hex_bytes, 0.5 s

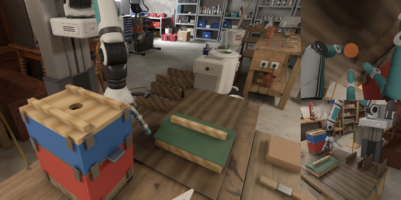R -104 381 536, 0 100 0, -77 0 -64, 55, tips 0 -36 147, 113 -36 129, 21 29 147, -21 29 147, -112 -36 129. Base. Camera 467, 0 47 88, 100 -1 0

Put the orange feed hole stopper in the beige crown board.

8018018F3800800800A588008008008008008008008008008008008007FF80180D800800800
